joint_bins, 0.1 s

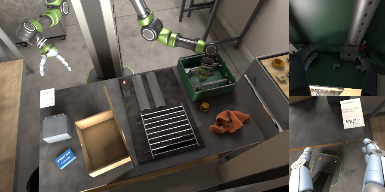R joints 5 -26 137 48 -97 71, 373 -142 134, 48 13 -87, 26 -97 0, 126, tips 0 -75 146, 12 74 147, -12 74 147. L joints 67 23 72 42 -87 134, 364 635 40, 5 -37 -93, 98 21 -4, 100, tips 0 60 145, 12 -58 147, -12 -58 147. Torso joints 649. Base. Camera 1009 386 982, -50 -2 -86, -5 100 0

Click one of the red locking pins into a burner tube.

128 128 128 128 128 128 255 128 128 128 128 128 128 128 128 128 128 129 127 128 128 127 203 128 128 128 128 128 128 128 128 128 128 128 128 128
